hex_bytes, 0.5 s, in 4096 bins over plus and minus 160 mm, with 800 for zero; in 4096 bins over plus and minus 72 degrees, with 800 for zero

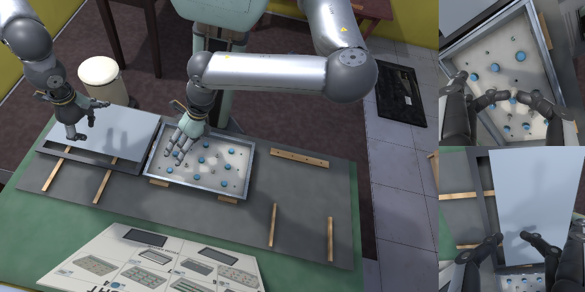R -327 662 387, 0 100 0, 21 0 98, 28, tips 0 -24 145, 23 101 131, 0 22 147, -23 101 131. L -17 704 377, -11 99 -13, 66 17 73, 8, tips 0 16 129, 23 -81 144, 0 -10 131, -23 -78 145. Base. Camera 1608, 9 88 47, 99 -11 0

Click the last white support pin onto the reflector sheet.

7FB7FF7FF800800800C6A8008008008008008008008008008008008008047FF811800800800FFF80082581C8007E77EE8007CD8268007CD7EC800800800
